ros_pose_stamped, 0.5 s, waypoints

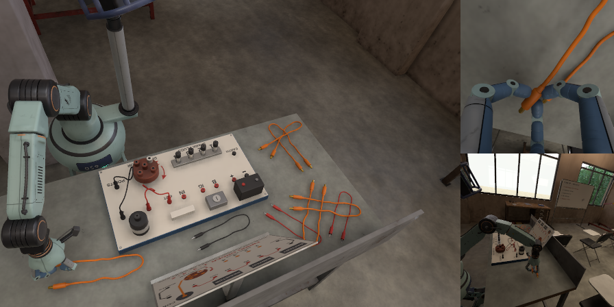R 527 -156 47, 1 -1 -100, 99 -12 1, 15, tips 0 -18 132, 13 7 131, -12 7 131. Base. Camera 979 92 1047, -52 33 -79, 43 90 10
pose: {position: {x: 0.5272, y: -0.1559, z: 0.0467}, orientation: {x: 0.750, y: 0.662, z: 0.000, w: 0.007}}
gripper: {position: 0.0154}
thumb: {thumb_x: 0.0000, thumb_y: -0.0182, thumb_z: 0.1319}
index: {index_x: 0.0129, index_y: 0.0072, index_z: 0.1312}
middle: {middle_x: -0.0122, middle_y: 0.0071, middle_z: 0.1310}
base: {forward: 0.0000, left: 0.0000, turn_left: 0.000}

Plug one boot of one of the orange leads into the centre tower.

pose: {position: {x: 0.4835, y: -0.1374, z: 0.1506}, orientation: {x: 0.580, y: 0.813, z: -0.006, w: 0.045}}
gripper: {position: 0.0004}
thumb: {thumb_x: 0.0000, thumb_y: -0.0104, thumb_z: 0.1272}
index: {index_x: 0.0082, index_y: 0.0004, index_z: 0.1274}
middle: {middle_x: -0.0087, middle_y: 0.0023, middle_z: 0.1283}
